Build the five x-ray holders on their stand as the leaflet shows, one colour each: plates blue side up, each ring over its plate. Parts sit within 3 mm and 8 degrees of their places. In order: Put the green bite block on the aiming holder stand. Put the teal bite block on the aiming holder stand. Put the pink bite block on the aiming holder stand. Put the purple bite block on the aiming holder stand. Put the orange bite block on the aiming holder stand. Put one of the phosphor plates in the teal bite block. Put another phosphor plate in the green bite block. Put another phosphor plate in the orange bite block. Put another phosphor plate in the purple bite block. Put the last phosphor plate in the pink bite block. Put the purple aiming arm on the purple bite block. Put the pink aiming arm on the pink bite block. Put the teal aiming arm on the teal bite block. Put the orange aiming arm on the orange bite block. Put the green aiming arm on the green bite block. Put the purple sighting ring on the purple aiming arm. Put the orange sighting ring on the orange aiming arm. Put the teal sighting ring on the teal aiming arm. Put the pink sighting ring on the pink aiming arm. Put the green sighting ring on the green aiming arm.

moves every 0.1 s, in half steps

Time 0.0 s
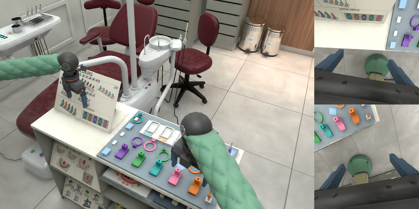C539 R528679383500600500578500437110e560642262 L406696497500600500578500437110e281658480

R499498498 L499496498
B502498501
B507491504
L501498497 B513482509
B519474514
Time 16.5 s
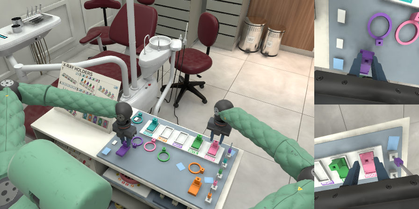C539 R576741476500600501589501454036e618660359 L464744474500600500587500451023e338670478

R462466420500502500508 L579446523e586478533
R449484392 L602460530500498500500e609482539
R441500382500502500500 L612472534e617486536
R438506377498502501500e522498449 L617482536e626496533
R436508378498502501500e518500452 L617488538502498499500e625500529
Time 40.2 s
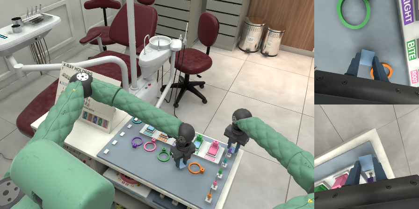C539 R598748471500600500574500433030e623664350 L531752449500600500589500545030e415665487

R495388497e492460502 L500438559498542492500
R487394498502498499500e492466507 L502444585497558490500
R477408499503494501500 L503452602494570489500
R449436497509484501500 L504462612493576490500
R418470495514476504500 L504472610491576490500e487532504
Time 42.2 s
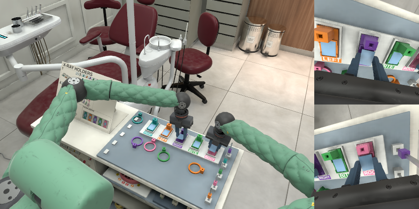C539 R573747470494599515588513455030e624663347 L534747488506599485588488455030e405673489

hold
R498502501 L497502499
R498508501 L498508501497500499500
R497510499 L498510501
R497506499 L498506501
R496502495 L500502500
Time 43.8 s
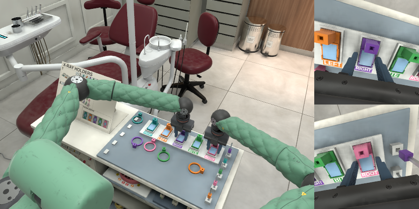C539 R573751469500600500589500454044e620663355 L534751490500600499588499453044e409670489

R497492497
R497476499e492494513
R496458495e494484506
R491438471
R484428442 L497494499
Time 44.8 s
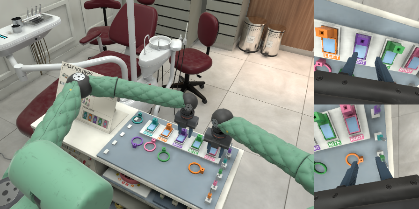C539 R566727442500600501589500454044e627650332 L540741487500600499588500453044e415665488

R472452387e519492427 L601450455500502500500e608490476
R470454386e514492426 L604458452e617490473
R468456386e512496427 L602458453502502499500e614494468
R469460390e512500427 L604460452e616500461
R471464396e509504430 L606464451e618502456
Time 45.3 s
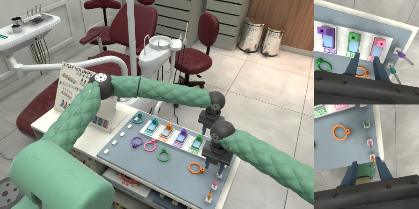C539 R559716413500600501589500454044e630648310 L568730474500600499588500452034e441661480

R476476413e507508443 L601474455502502499500e614506451
R481486435 L596480459e608510449
R486494463 L581492464e594518453
L555504474e568520464
L527506487
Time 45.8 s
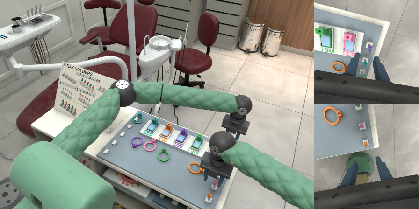C539 R555713398500600500589500454044e631649300 L591727463499600500587501451034e464661469

R496496501
hold
hold
hold
hold
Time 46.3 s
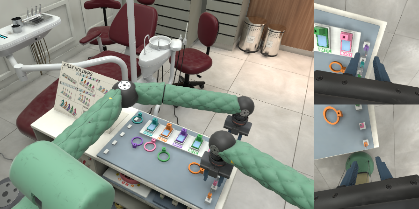C539 R555713398500600500589500454044e631649299 L592727463500600500587500451034e465661468

L498534501499500498500
L497570499
L496582499e518558496
L497566499e517540493
L497544499
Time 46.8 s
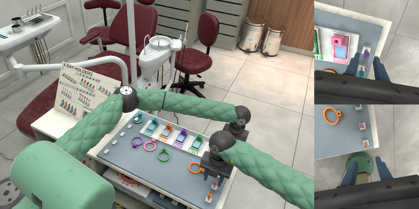C539 R555713399500600500589500454044e631649300 L592742463500600500587500451034e465669469

L497522497
L497508499
L496504499500500500475
hold
hold
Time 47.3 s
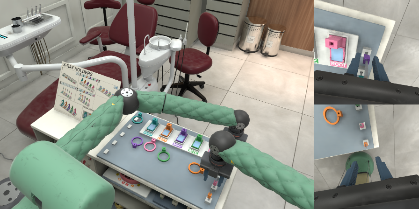C539 R555713398500600500589500454044e631649300 L592746463500600500587500451019e466671469

hold
hold
hold
R499498503500500500490 L497494499500500500495
R509508520 L497476499
R522522541 L498458501
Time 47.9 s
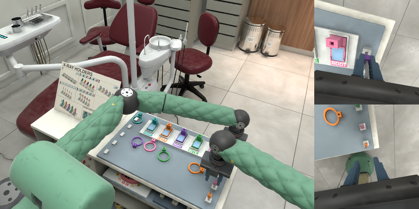C539 R556714400500600500589500454034e631649301 L592745463500600500587500451013e466670469

R533538563 L498448501
R541548575502502499500e499516549 L492448502
R536550568 L466448517
R527542550 L436452537e449480525
R510524524 L411460551e431484535
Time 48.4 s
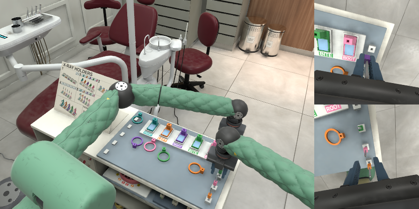C539 R566726416500600500588500453034e631653311 L586732467500600500587500451013e458664472

R500504506 L401468557e419490536
L394478561500498500500e417498537
L394482561e416500533
L397488560e419504528
L398492562e417506524
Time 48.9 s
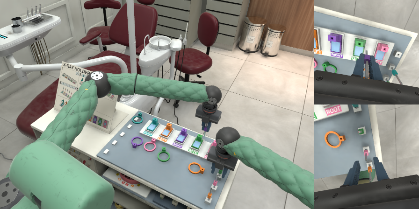C539 R566727417500600500588500453034e631653311 L560727484501600500588499452013e432659483

L401498559e421512521
L406502555500498500500e426514517
L427512542e449518512
L448518529
L475514512
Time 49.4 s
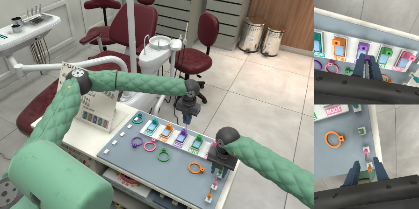C539 R566727417500600500588500453034e631653310 L539730497501600500588499453013e412661487

L490504503
hold
hold
hold
hold
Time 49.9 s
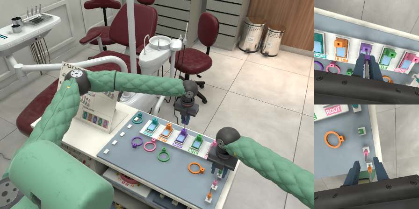C539 R566727417500600500588500453034e631653311 L538731497501600500588500453013e411661488

hold
R496496499
hold
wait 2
R496534499
R496570501500502500500
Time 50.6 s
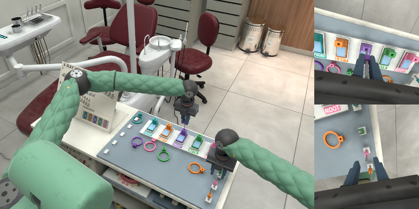C539 R566732417500600500588500453034e631654311 L538730497501600500588500453013e411661488

R498578501
R498564501e501528523
R497544497e497514522
R497522499e499512515
R497508499
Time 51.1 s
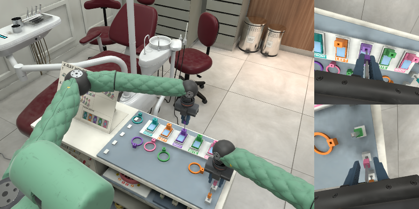C539 R566745418500600500588500452034e632660314 L538731497501600500588500453013e411661488

R497504499500500500475
hold
hold
hold
hold
hold
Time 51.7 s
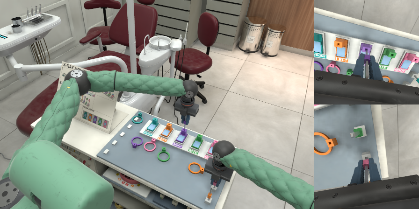C539 R566746418500600500588500452013e632660314 L538731498501600500588500453013e411661488

R497492499499500498495
R497476499
R497458499500500500500
R497450499
R499446503
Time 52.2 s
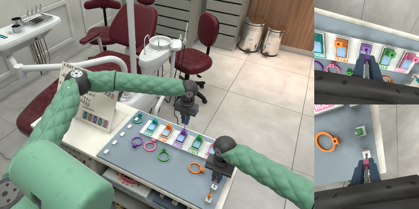C539 R566738418500600500588500452013e632658313 L538731497501600500588500453013e411661488

R502436525e491472524
R506430553
R510440583
R514458605e476480590
R518476614e473490599
